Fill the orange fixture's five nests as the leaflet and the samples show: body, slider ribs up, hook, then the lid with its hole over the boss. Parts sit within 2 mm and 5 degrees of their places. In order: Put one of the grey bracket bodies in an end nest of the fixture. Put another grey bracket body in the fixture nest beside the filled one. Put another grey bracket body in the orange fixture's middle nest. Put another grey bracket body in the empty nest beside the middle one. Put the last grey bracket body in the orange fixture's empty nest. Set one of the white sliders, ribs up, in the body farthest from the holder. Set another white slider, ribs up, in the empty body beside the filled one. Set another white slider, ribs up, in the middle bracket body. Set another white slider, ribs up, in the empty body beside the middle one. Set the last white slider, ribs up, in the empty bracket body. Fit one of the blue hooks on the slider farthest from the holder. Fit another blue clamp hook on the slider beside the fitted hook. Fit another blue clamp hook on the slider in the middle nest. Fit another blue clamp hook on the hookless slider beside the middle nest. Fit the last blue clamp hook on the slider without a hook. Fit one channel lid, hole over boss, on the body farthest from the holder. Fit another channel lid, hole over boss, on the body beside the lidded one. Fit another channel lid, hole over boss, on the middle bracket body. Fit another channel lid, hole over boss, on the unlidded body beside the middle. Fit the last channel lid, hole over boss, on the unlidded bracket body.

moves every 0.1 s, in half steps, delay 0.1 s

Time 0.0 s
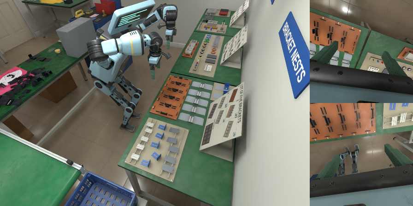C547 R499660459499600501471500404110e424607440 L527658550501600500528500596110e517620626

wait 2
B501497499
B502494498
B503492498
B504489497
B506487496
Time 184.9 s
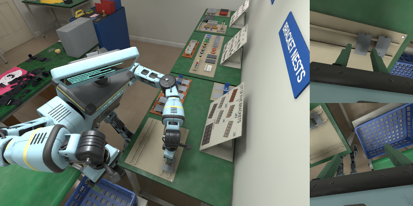C547 R455660301500600500447500415110e378606303 L517724347500600501462500407048e517654423

hold
hold
L500514500
L500528500500498500500
L500532500
L500524500
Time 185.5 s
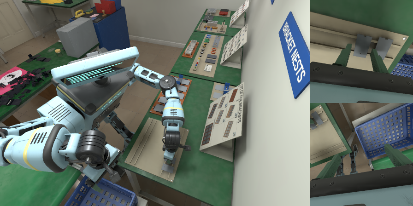C547 R455660301500600500447500415110e378606303 L518728347500600500463500407048e517657423

L499516502
L499510502
hold
hold
L501500498500500500485
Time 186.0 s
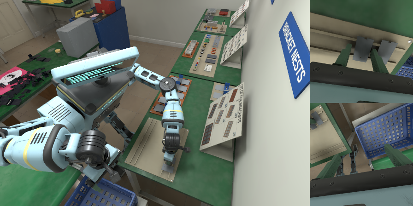C547 R455660301500600500447500415110e378606303 L517731347500600500463500407048e517658423

hold
hold
hold
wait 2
L500486509500504500500
L499474522500508500500
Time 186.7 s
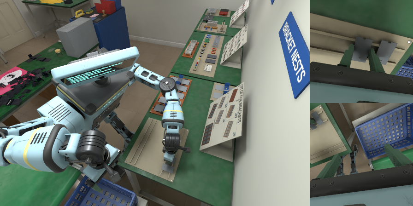C547 R455660301500600500447500415110e378606303 L518731347500600500463500407036e517658423

L504470552500520500500
L504474580500530500500e542464573
L505478596502536501500e542462586
L505482600502538501500
L506484599502538501500
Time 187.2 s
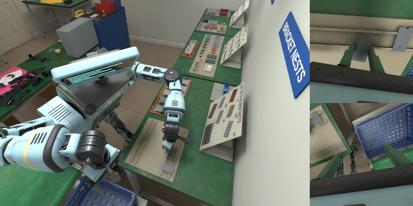C547 R455660301500600500447500415110e378606303 L519725363501600500444501417036e526650438

L505486600502540501500
L505484600502540501500
L505484600502538501500
L505484600502538501500
L505484600502540501500
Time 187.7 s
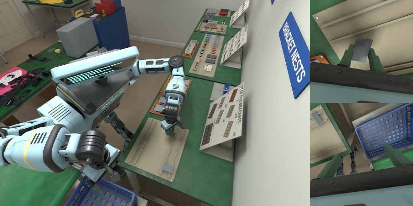C547 R455660301500600500447500415110e378606303 L520720389501600500418501442036e532646464

L505484596502538501500e496490600
L504484598502538501500e488490601
L504484598502538501500
L507484597502538501500
L507486597502540501500
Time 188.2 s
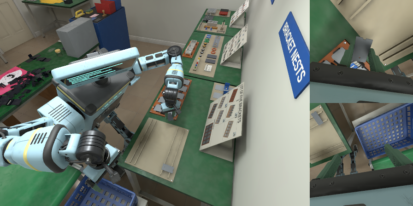C547 R455660301500600500447500415110e378606303 L522716419502600501402502479036e529645497

L505484596500540500500
L505484596500538500500
L507486597502538501500
L507496597502538501500
L506512594500538500500
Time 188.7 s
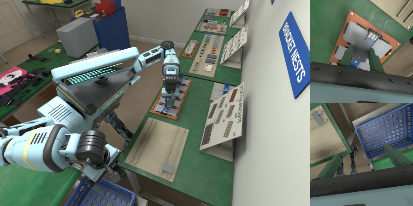C547 R455660301500600500447500415110e378606303 L524712446502600501401502515036e515652525

L504542580500532500500
L502566560502524501500
L501562532502514501500
L502544513501506498500
L501524503
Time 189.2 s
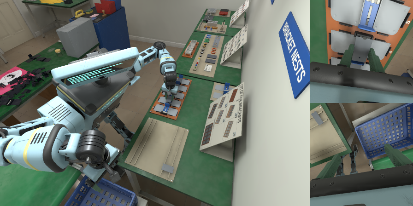C547 R455660301500600500447500415110e378606303 L525723462501600502407500537036e505660536

hold
hold
hold
hold
L502504501
L503508504
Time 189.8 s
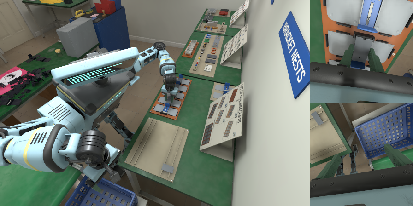C547 R455660301500600500447500415110e378606303 L525726462502600502407501537036e505660536

L502508505
L503508504
L502506501
hold
hold
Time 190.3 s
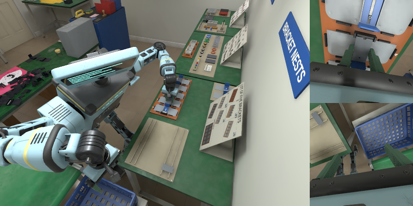C547 R455660301500600500447500415110e378606303 L526728463502600502407501537036e505661536

L498500499499500502510
L500500500499500502509
hold
hold
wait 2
L498484499
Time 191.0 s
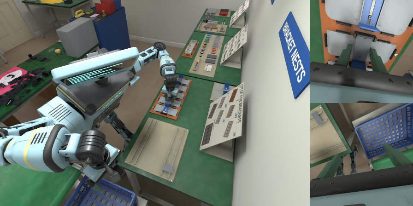C547 R455660301500600500447500415110e378606303 L526728463501600502407501537045e504661536

L498464495501498498500
L498442474501492498500e520480484
Re499496502 L496430448500482500508e539462462
L495444422500472500500
L493470405502464501500
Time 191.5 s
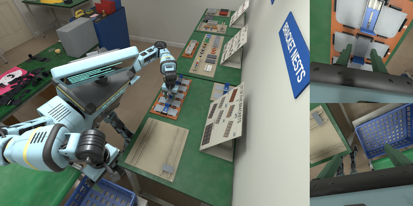C547 R455660301500600500447500415110e378606303 L525717457502600502405502531053e509656532

L489492394501462503500
L490504392499462502500
L490510392498460499500e552470387
L493512391498460499500e542476384
L493510391500460500500e534484384
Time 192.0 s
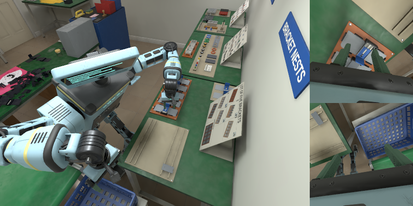C547 R456660301500600500447500415110e378606303 L522714429501600502400501496053e526646505

L491510391500460500500e525488384
L491510391498462499500
L491512391498462499500
L493512391498462499500
L493510391498460499500
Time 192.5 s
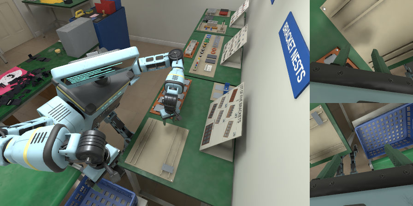C547 R455660301500600500447500415110e378606303 L519717399501600502408501461053e532644473

L493510391501460498500e483502393
L493510391501462498500
L494510390498462499500
L494510390498462499500
L493510391498462499500
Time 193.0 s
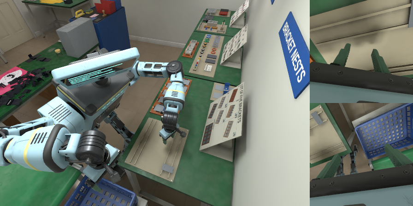C547 R455660301500600500447500415110e378606303 L516720369500600502428501430053e527646443

L491510391498462499500
L493512396499464497500
L496512402499466497500
L498512424498474499500
L498514449498482499500
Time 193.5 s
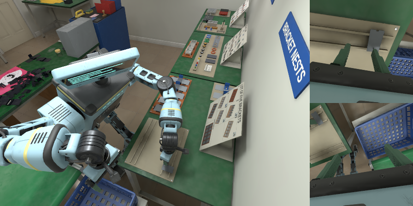C547 R455660301500600500447500415110e378606303 L513723338499600501459501409053e509656413

L503508474
L502504492499496497500
hold
L502500501
hold
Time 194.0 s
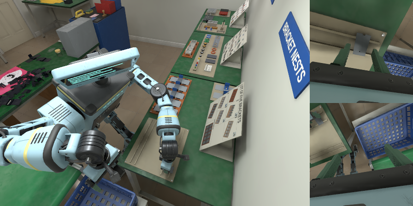C547 R455660301500600500447500415110e378606303 L513725334500600501465501406053e505658410

hold
L500514500
L500526500
L498530499500502500500
L500524500
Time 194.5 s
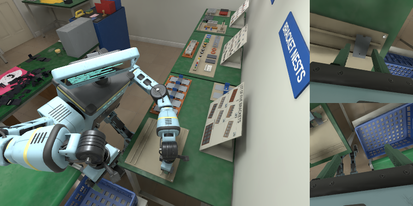C547 R455660301500600500447500415110e378606303 L513728334500600501465501406053e505659409

L500516500
L500510500
hold
L500502500
L500500500500500500480
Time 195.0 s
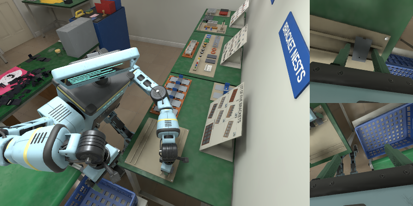C547 R455660301500600500447500415110e378606303 L513731334500600501464501407053e505662409

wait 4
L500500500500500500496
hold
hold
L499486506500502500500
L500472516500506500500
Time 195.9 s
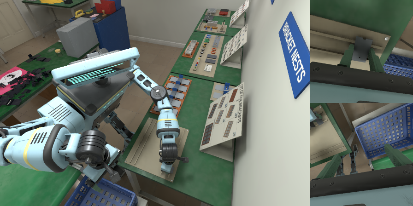C547 R455660301500600500447500415110e378606303 L513731334500600501464501407036e505661410

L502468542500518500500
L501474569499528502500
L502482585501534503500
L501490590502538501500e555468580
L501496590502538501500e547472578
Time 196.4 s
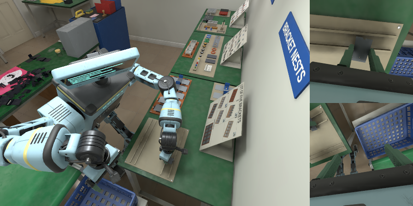C547 R455660301500600500447500415110e378606303 L514725347501600500447500415037e517654423

L501498590502538501500
L500500589501538503500
L500498589501538503500
L502498588502536501500
L502498588500536500500
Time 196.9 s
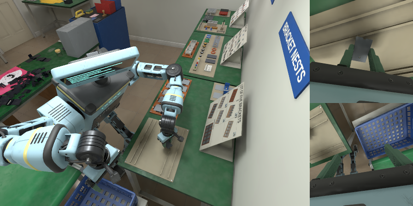C547 R455660301500600500447500415110e378606303 L514724373501600500419501442036e529648449

L501498587500538500500
Re502500501 L501498587502538501500e513488577
L501498587502538501500
L501498587502536501500
L501498587500536500500
